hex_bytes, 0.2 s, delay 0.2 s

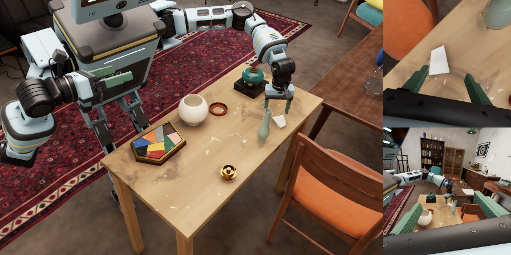R -194 466 684, 81 7 59, 57 -34 -75, 110. L 365 881 1012, 5 100 -7, -99 5 10, 77. Base. Camera 1725, 0 70 72, 100 0 0

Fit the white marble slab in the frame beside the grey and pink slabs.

8008008008008008000007F27DD81D7EF7F27F24CA800800800
